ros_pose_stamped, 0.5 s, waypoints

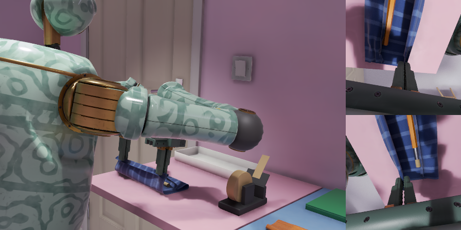R 402 -88 64, -14 1 -99, 99 -6 -14, 5. L 401 101 60, -11 1 -99, -99 4 11, 2. Base. Camera -295 -891 414, 66 73 -18, 74 -67 3
right_pose: {position: {x: 0.4016, y: -0.0876, z: 0.0636}, orientation: {x: -0.728, y: -0.683, z: 0.045, w: 0.051}}
right_gripper: {position: 0.0054}
left_pose: {position: {x: 0.4013, y: 0.1008, z: 0.0599}, orientation: {x: 0.690, y: -0.722, z: -0.040, w: 0.036}}
left_gripper: {position: 0.0017}
base: {forward: 0.0000, left: 0.0000, turn_left: 0.000}

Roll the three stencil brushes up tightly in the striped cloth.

right_pose: {position: {x: 0.4787, y: -0.0921, z: 0.0486}, orientation: {x: -0.721, y: -0.677, z: 0.101, w: 0.104}}
right_gripper: {position: 0.0044}
left_pose: {position: {x: 0.4700, y: 0.0982, z: 0.0565}, orientation: {x: 0.686, y: -0.717, z: -0.093, w: 0.084}}
left_gripper: {position: 0.0000}
base: {forward: 0.0002, left: 0.0003, turn_left: 0.000}
